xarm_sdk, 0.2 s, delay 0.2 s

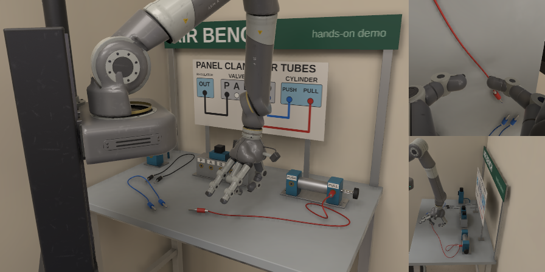R 421 125 84, -13 -1 -99, -91 -39 12, 30, tips 0 -28 158, 30 125 157, 0 26 160, -30 125 157. Base. Camera -45 -841 577, 32 91 -28, 94 -34 -3
arm.set_servo_cartesian([420.8, 124.7, 84.4, 173.0, 2.5, -67.0])
arm.set_gripper_position(170)
arm.move_thumb(0.0, -27.9, 157.6)
arm.move_index(30.3, 124.8, 156.8)
arm.move_middle(0.0, 25.8, 160.2)
arm.move_ring(-30.3, 124.8, 156.8)
base.move(0.0, 0.0, 0.0)

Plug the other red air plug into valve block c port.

arm.set_servo_cartesian([347.3, 170.2, 72.9, 174.1, 0.7, -44.8])
arm.set_gripper_position(169)
arm.move_thumb(0.0, -28.1, 157.7)
arm.move_index(30.3, 124.6, 157.2)
arm.move_middle(0.0, 26.1, 160.2)
arm.move_ring(-30.3, 124.6, 157.2)
